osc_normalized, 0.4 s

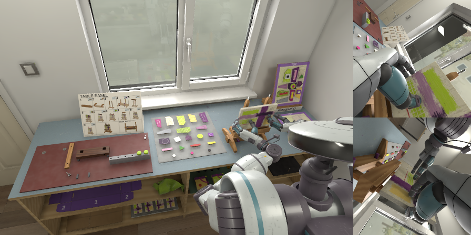R 762 -296 235, 88 48 3, -48 88 -3, 30, tips 21 33 153, 30 83 155, 6 83 155. L 733 -100 232, 99 -10 3, -10 -100 0, 60, tips 21 -18 153, 34 -98 155, 9 -98 155. Base. Camera -179 419 1112, 74 -8 -67, -9 -100 2

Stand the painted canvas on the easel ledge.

[0.010, 0.006, -0.005, 0.000, 0.000, 0.000, 0.74, 0.000, 0.000, 0.000, 0.000, 0.000, 0.000, 0.000, 0.000, 0.000, 0.017, 0.002, -0.001, 0.000, 0.000, 0.000, 0.24, 0.000, 0.000, 0.000, 0.000, 0.000, 0.000, -0.006, 0.001, -0.001, 0.000, 0.000, 0.000]
